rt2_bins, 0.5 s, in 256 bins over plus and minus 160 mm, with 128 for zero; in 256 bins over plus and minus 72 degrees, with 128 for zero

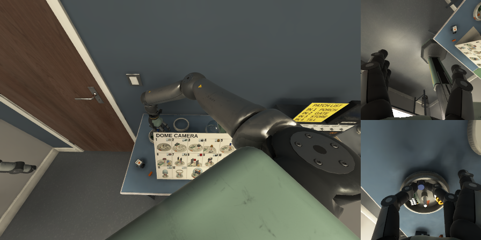R 623 -153 30, 0 -1 -100, -73 -69 1, 10, tips 0 -14 145, 23 80 144, 0 13 146, -23 83 143. L 381 302 466, 0 0 -100, 0 -100 0, 126, tips 0 76 145, 23 -74 147, 0 -74 147, -23 -74 147. Base. Camera 120 -37 758, 53 -32 -78, -52 -86 0

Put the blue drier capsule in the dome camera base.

0 128 128 128 128 128 128 226 128 123 130 128 129 127 128 135 130 128 126 130 128 128 128 128 128 128 0 128 128 128 128 128 128 128 128 128 128 128 128 128 128 128
